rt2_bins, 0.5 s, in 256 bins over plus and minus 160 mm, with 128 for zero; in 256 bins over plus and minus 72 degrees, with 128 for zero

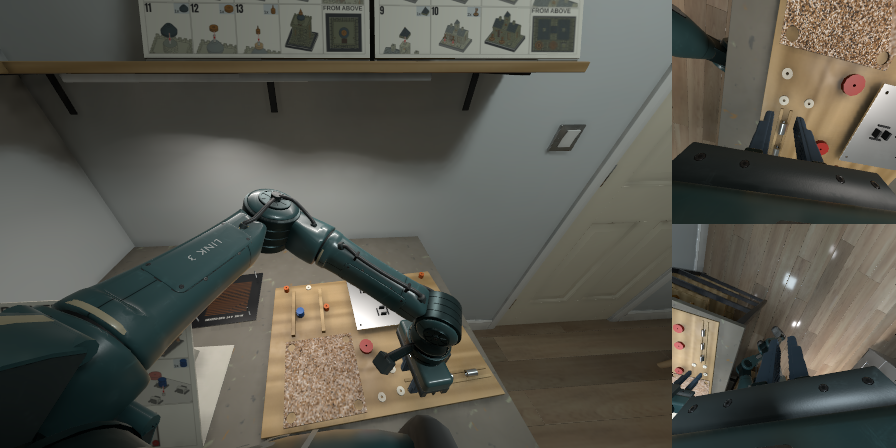R 285 -468 283, 0 -1 -100, -50 -86 1, 12. L 345 -50 76, 0 1 -100, 89 46 0, 29. Base. Camera 112 29 594, 77 27 -58, 33 -94 0

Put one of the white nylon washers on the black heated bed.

0 128 128 128 128 128 128 228 125 131 112 128 128 128 189 128 128 128
